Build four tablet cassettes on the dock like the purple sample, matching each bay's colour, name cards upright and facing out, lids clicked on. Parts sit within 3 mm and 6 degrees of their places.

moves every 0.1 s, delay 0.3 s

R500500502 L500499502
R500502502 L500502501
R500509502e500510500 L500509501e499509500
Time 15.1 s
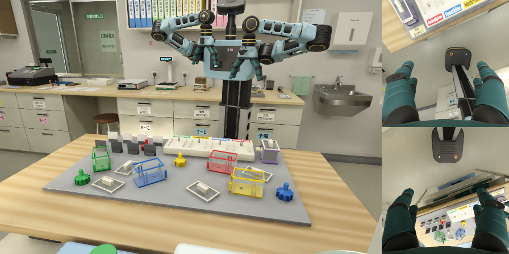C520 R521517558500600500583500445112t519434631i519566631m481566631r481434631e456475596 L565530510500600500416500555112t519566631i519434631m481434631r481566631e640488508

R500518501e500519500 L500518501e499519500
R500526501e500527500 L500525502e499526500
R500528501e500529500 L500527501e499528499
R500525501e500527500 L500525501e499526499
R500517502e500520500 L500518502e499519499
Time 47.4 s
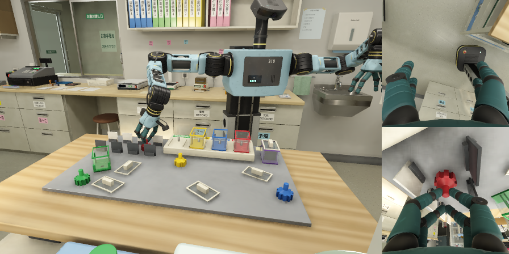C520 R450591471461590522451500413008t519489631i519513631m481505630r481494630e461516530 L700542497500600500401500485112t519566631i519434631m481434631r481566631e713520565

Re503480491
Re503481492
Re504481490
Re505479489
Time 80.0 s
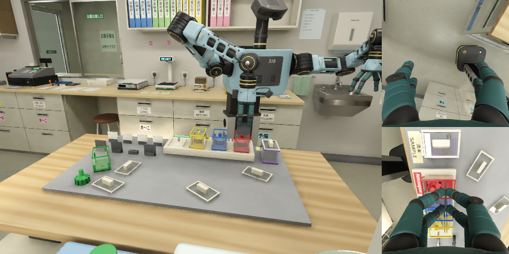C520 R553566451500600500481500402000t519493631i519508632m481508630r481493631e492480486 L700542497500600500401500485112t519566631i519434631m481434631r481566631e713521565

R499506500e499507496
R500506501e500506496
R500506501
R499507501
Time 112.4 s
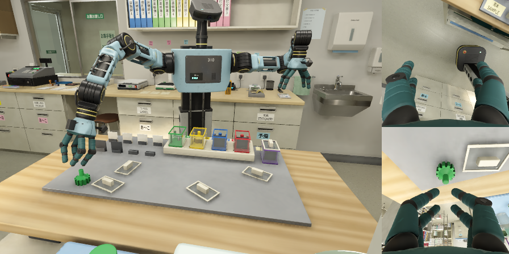C520 R410578403478590461587500451021t519482631i519519631m481518631r481481631e427496495 L629542523500600500401500483112t519566631i519434631m481434631r481566631e640521591

R500463501
R500474501
R500486501
hold
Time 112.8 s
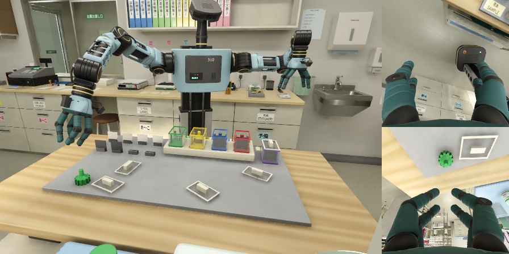C520 R410563403478590461587500451021t519482631i519519631m481518631r481481631e424492498 L629542523500600500401500483112t519566631i519434631m481434631r481566631e640521591

hold
hold
R499499502
R495498506501501500500e495503503
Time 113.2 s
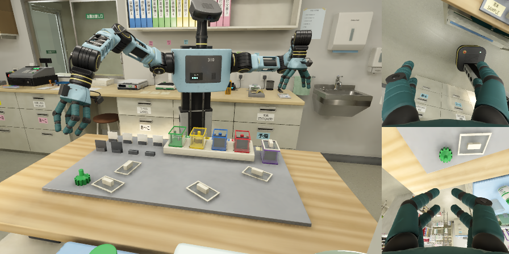C520 R410556403478590461587500451021t519482631i519519631m481518631r481481631e423490500 L629542523500600500401500483112t519566631i519434631m481434631r481566631e640521591

R485495517503503499500e487501509
R471492533507505498500e476499520
R459491552511506497500e465498532
R455493570514507495500e455503542
R459498582517506493500e450514551
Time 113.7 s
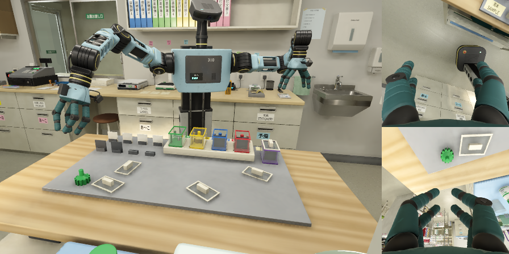C520 R408556405478590463587501450021t519482631i519519631m481518631r481481631e422490501 L629542523500600500401500483112t519566631i519434631m481434631r481566631e640521591

R472503587518503490500e450527554
R489508584518499489500e456541551
R506511575517494489500e465553543
R521511561514491490500e475563533
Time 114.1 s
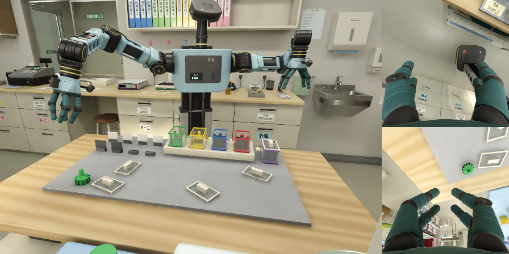C520 R394553426481595477583504444021t519482631i519519631m481518631r481481631e407490515 L629542523500600500401500483112t519566631i519434631m481434631r481566631e640521591

R530507547510488492500e486563519
R532502534506488494500e495555508
R530498524504489497500e501545501
R524496515502492498500e504534496
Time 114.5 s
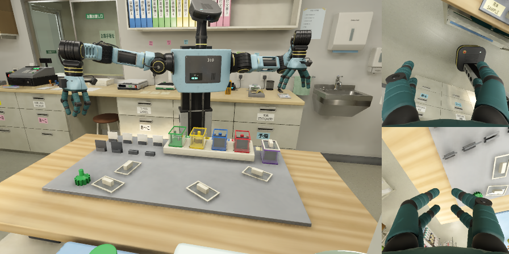C520 R394557453494600495586503449021t519482631i519519631m481518631r481481631e393508532 L629542523500600500401500483112t519566631i519434631m481434631r481566631e640521590

R516497509501495499500
R508498505
hold
hold
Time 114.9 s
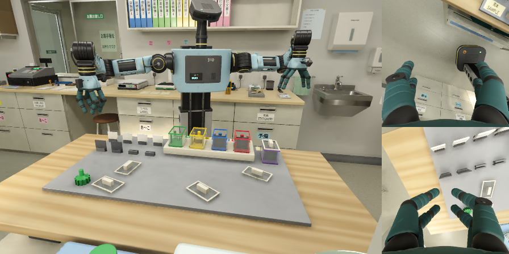C520 R404557462499600499592500460021t519482631i519519631m481518631r481481631e392526534 L629542523500600500401500483112t519566631i519434631m481434631r481566631e640521591

hold
R501503494499499500500e498487501
R501508486497499501500e496463502
R501515472494500502500e500429498
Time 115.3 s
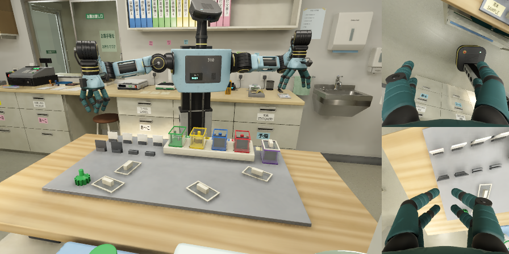C520 R406556463500600500593500462021t519482631i519519631m481518631r481481631e392528533 L629542523500600500401500483112t519566631i519434631m481434631r481566631e640521591

R503520460491501503500e509421487
R505526444488501505500
R507532429485500506500
R509537418482499506500
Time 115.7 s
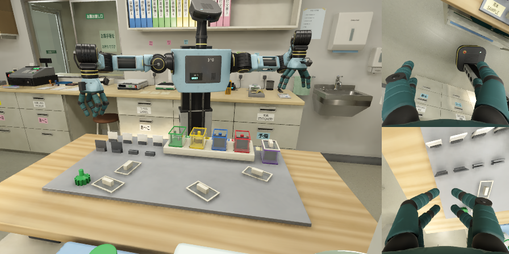C520 R406560457498600496593500462021t519482631i519519631m481519631r481481631e391517534 L629542523500600500401500483112t519566631i519434631m481434631r481566631e640521591

R510539413480499506500
R509539418481499506500
R508536426482499506500
R507530443486499504500e538522458
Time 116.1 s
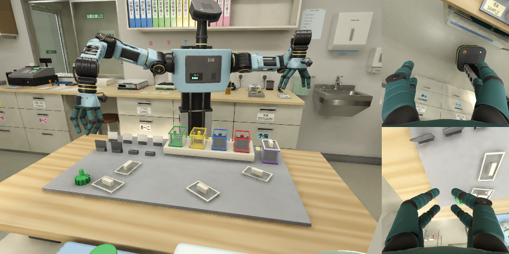C520 R408571432491598481592501462021t519482631i519519631m481519631r481481631e401497519 L629542523500600500401500483112t519566631i519434631m481434631r481566631e640521591

R506522460489499503500e537512467
R504512476e531503478
Re520499488
R500500496497500501500
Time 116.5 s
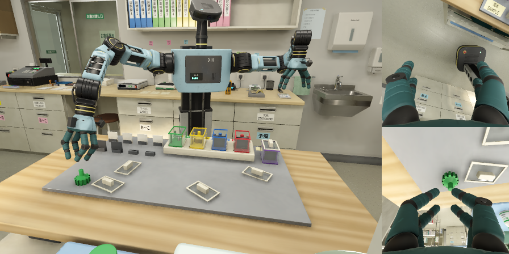C520 R410583408485592464592501462021t519482631i519519631m481519631r481481631e416502500 L629542523500600500401500483112t519566631i519434631m481434631r481566631e640521591

hold
hold
R500501501500500500500
R500504501500502500500e508500495
